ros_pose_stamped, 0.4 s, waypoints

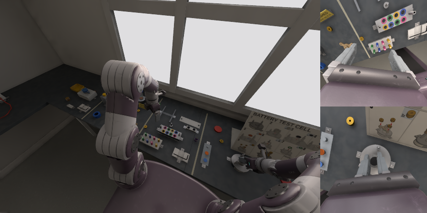R 420 -345 62, 41 19 -89, 43 -90 0, 23. L 392 259 222, -1 0 -100, -54 -84 0, 94. Base. Camera 13 33 794, 60 28 -75, 42 -91 0
right_pose: {position: {x: 0.4205, y: -0.3450, z: 0.0620}, orientation: {x: -0.949, y: -0.214, z: -0.225, w: 0.050}}
right_gripper: {position: 0.0233}
left_pose: {position: {x: 0.3917, y: 0.2587, z: 0.2220}, orientation: {x: 0.959, y: -0.284, z: -0.004, w: 0.000}}
left_gripper: {position: 0.0940}
base: {forward: 0.0000, left: 0.0000, turn_left: 0.000}

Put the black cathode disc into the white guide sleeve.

right_pose: {position: {x: 0.4213, y: -0.3452, z: 0.0612}, orientation: {x: -0.950, y: -0.214, z: -0.220, w: 0.049}}
right_gripper: {position: 0.0296}
left_pose: {position: {x: 0.3919, y: 0.2585, z: 0.2219}, orientation: {x: 0.959, y: -0.284, z: -0.004, w: 0.000}}
